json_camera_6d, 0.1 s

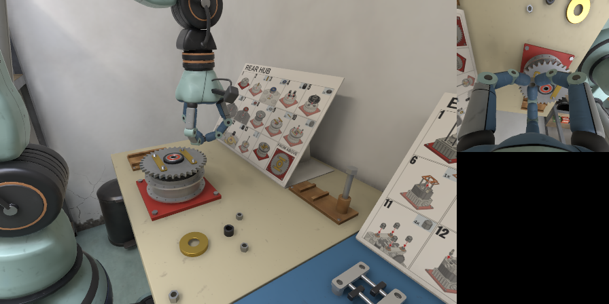R -56 -22 519, 0 90 43, -98 9 -20, 9, tips 0 -13 131, 11 6 131, -11 5 132. Base. Camera 345, 1 -91 -42
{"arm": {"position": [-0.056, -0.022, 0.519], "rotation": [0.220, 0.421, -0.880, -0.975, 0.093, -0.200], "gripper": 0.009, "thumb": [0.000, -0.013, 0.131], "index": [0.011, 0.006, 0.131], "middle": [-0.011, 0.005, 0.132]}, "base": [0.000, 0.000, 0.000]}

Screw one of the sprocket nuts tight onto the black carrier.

{"arm": {"position": [-0.075, -0.004, 0.539], "rotation": [0.287, 0.411, -0.866, -0.958, 0.112, -0.264], "gripper": 0.000, "thumb": [0.000, -0.011, 0.131], "index": [0.006, 0.004, 0.129], "middle": [-0.007, 0.003, 0.129]}, "base": [0.000, 0.000, 0.000]}
